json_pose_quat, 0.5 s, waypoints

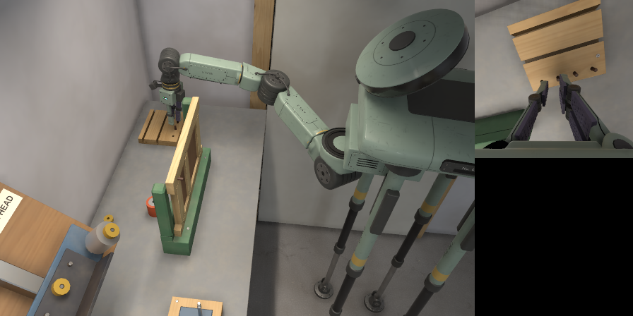R 833 -201 88, 4 1 -100, -17 -99 -2, 20. Base. Camera 350 894 1059, 15 -69 -71, -97 -22 1
{"arm": {"position": [0.833, -0.201, 0.088], "rotation": [0.009, -0.996, 0.084, -0.021], "gripper": 0.020}, "base": [0.000, 0.000, 0.000]}

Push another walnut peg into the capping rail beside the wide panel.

{"arm": {"position": [0.838, -0.212, 0.080], "rotation": [0.000, -0.997, 0.079, -0.003]}}
